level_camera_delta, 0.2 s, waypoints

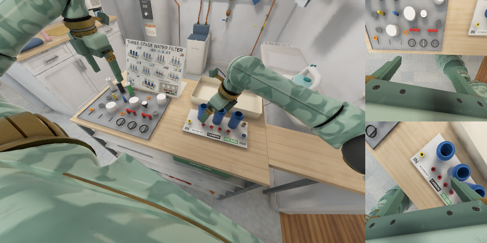R 121 381 335, -20 96 17, 70 2 71, 110. L -267 240 396, 0 100 0, 87 0 -50, 110. Base. Head 30 53. Camera 575, 0 80 60, 100 0 0

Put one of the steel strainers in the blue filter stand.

R499500501500500500500 L499501501500500500500 B502517508
